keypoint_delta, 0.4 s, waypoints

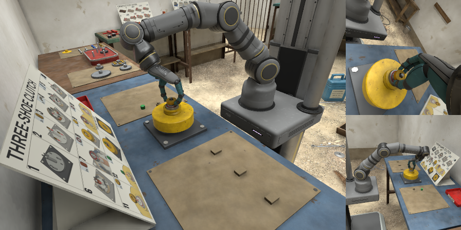R -28 299 556, 0 100 0, 87 0 -50, 27, tips 13 18 105, 20 57 106, 5 58 105. Base. Camera 405, -4 54 84, 100 8 0

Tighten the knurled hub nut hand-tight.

R500500500516500496482500505t501518495i499491497m500494497 B500500500
